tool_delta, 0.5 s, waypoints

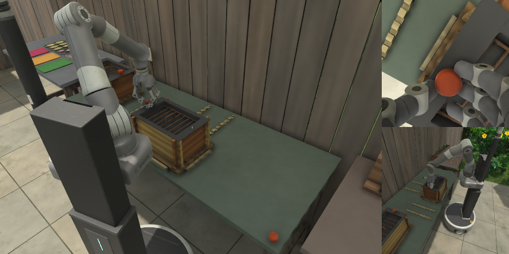R -271 778 1293, 0 100 1, 98 0 -21, 24, tips 0 -21 175, 30 20 178, 0 26 178, -30 13 176. Base. Camera 1016, -2 59 80, 100 4 0

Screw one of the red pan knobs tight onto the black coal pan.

R509493500498500626485t500511496i500493498m500490497r500500500 B500500500
